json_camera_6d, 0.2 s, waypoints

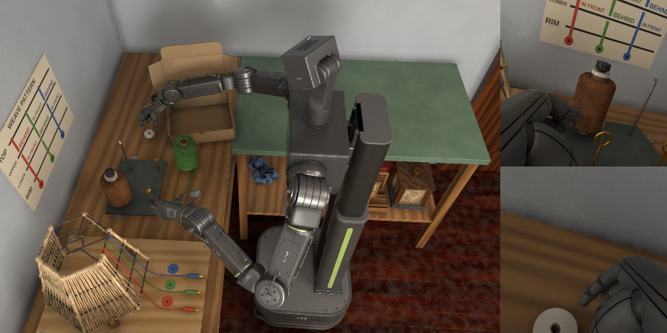R -420 -162 1790, -13 86 49, -95 -25 19, 24, tips 13 14 104, 13 64 106, 6 37 63, -8 34 55, -18 33 50. L -276 103 1457, -18 -34 92, 98 -7 16, 81, tips 13 10 103, 18 -89 104, 3 -90 105, -11 -90 102, -24 -88 86. Base. Camera 1358, 0 -61 -79
{"right": {"position": [-0.420, -0.162, 1.790], "rotation": [-0.288, 0.442, -0.850, -0.949, -0.251, 0.191], "gripper": 0.024, "thumb": [0.013, 0.014, 0.104], "index": [0.013, 0.064, 0.106], "middle": [0.006, 0.037, 0.063], "ring": [-0.008, 0.034, 0.055], "little": [-0.018, 0.033, 0.050]}, "left": {"position": [-0.276, 0.103, 1.457], "rotation": [-0.012, -0.936, -0.352, 0.984, -0.074, 0.162], "gripper": 0.081, "thumb": [0.013, 0.010, 0.103], "index": [0.018, -0.089, 0.104], "middle": [0.003, -0.090, 0.105], "ring": [-0.011, -0.090, 0.102], "little": [-0.024, -0.088, 0.086]}, "base": [0.000, 0.000, 0.000]}

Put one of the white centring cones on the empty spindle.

{"right": {"position": [-0.424, -0.143, 1.796], "rotation": [-0.288, 0.442, -0.850, -0.949, -0.252, 0.190], "gripper": 0.022, "thumb": [0.013, 0.017, 0.104], "index": [0.013, 0.061, 0.105], "middle": [0.006, 0.037, 0.063], "ring": [-0.008, 0.034, 0.055], "little": [-0.017, 0.033, 0.049]}, "left": {"position": [-0.276, 0.103, 1.457], "rotation": [-0.012, -0.936, -0.352, 0.984, -0.073, 0.162], "gripper": 0.081, "thumb": [0.013, 0.010, 0.103], "index": [0.018, -0.089, 0.104], "middle": [0.003, -0.089, 0.105], "ring": [-0.011, -0.090, 0.102], "little": [-0.024, -0.088, 0.086]}, "base": [0.000, 0.000, 0.000]}
